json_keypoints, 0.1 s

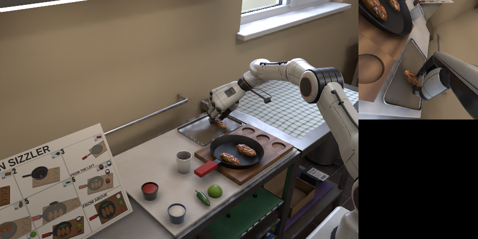R 808 -243 39, 43 -7 -90, 20 98 1, 12, tips 20 42 176, 22 90 178, 9 61 101, -14 57 90, -30 56 81. Base. Camera -54 759 798, 64 -58 -50, -67 -75 0
{"arm": {"points": [756.3, -234.3, 146.6, 805.3, -259.0, 38.7, 811.6, -227.3, 39.1], "thumb": [20.3, 41.9, 176.1], "index": [22.1, 89.8, 177.8], "middle": [9.3, 61.2, 101.1], "ring": [-14.1, 57.2, 90.0], "little": [-29.8, 55.7, 81.2]}, "base": [0.0, 0.0, 0.000]}

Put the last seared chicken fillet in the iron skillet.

{"arm": {"points": [756.2, -235.0, 151.4, 806.1, -253.6, 43.4, 810.1, -233.5, 43.8], "thumb": [24.3, 71.9, 166.1], "index": [27.1, 59.8, 166.8], "middle": [9.3, 61.2, 96.1], "ring": [-14.1, 57.2, 86.0], "little": [-28.8, 56.7, 77.2]}, "base": [-0.1, -0.2, 0.000]}
